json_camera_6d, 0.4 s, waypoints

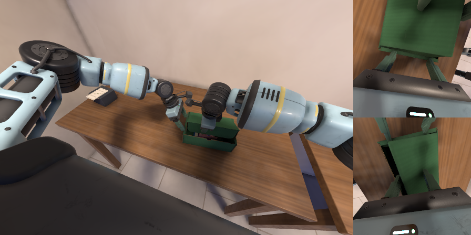R 129 31 539, 5 42 91, 22 -89 40, 56. L 38 21 599, 45 67 59, -22 72 -66, 80. Base. Head 20 48. Camera 543, 0 -67 -74
{"right": {"position": [0.129, 0.031, 0.539], "rotation": [-0.975, -0.178, 0.135, 0.218, -0.889, 0.402], "gripper": 0.056}, "left": {"position": [0.038, 0.021, 0.599], "rotation": [0.864, -0.169, -0.474, -0.219, 0.721, -0.657], "gripper": 0.080}, "base": [0.000, 0.000, 0.000], "head": [0.349, 0.836]}

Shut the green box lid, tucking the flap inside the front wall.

{"right": {"position": [0.126, 0.043, 0.535], "rotation": [-0.974, -0.183, 0.132, 0.223, -0.862, 0.455], "gripper": 0.056}, "left": {"position": [0.036, 0.029, 0.608], "rotation": [0.873, -0.159, -0.462, -0.220, 0.716, -0.662], "gripper": 0.080}, "base": [0.000, 0.000, 0.000], "head": [0.348, 0.836]}
